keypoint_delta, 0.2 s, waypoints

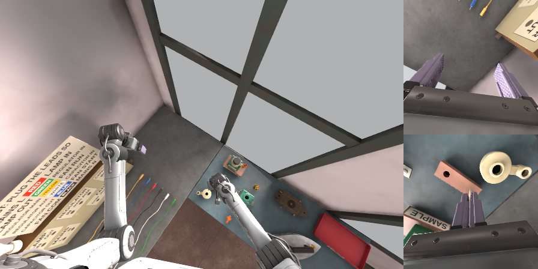R 77 1028 78, 0 100 0, -98 0 -19, 4. L -331 784 227, 0 100 0, -99 0 16, 94. Base. Camera 1098, 0 93 36, 100 0 0

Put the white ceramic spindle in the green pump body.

R501483500496500499504500501 B500500500
